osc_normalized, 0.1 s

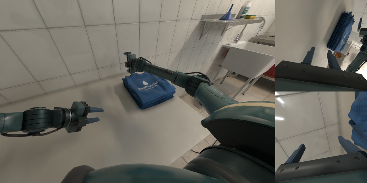R 750 -294 997, 96 0 -28, -28 0 -96, 110. L 442 -10 914, 26 -72 -64, 21 -61 77, 41. Base. Head -28 40. Camera 104 -40 1296, 68 -36 -64, -47 -88 0

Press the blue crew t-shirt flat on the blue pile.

[0.013, -0.002, -0.024, 0.001, 0.012, 0.000, -1.00, 0.000, 0.000, 0.000, 0.000, 0.000, 0.000, 0.25, 0.000, 0.000, 0.000, 0.000, 0.000]
